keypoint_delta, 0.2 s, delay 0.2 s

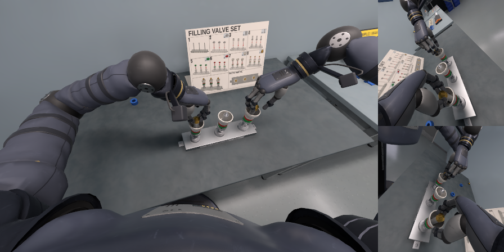R 252 345 315, 0 100 -1, -100 0 -3, 32, tips 16 26 125, 26 71 126, 7 76 127, -10 40 66, -21 40 59. L 23 344 257, 1 100 0, -89 1 -45, 13, tips 16 -35 122, 23 -63 125, 6 -64 124, -10 -40 60, -21 -40 54. Base. Camera 504, 0 83 56, 100 0 0

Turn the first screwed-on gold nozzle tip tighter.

R503501515483500503517500505t499500500i496493499m499491497r500500500l501500499 L501500501511500504488501492t502477490i498513496m500514495r500499497l500499498
